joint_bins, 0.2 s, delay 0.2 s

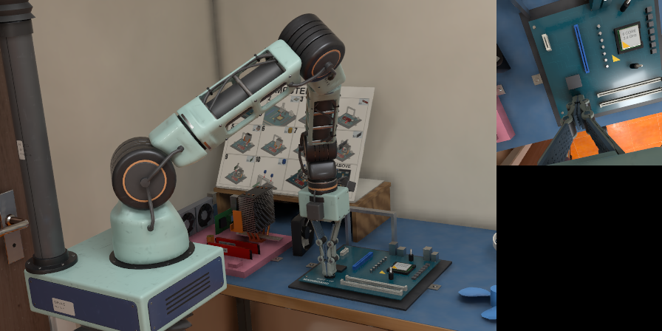R joints 45 57 45 107 118 -43 36, 498 -85 25, 3 -1 -100, 0 -100 1, 0. Torso joints 389. Base. Camera -940 -894 726, 79 55 -27, 55 -83 -8

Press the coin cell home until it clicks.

128 128 128 128 127 128 128 0 128 128 128 128
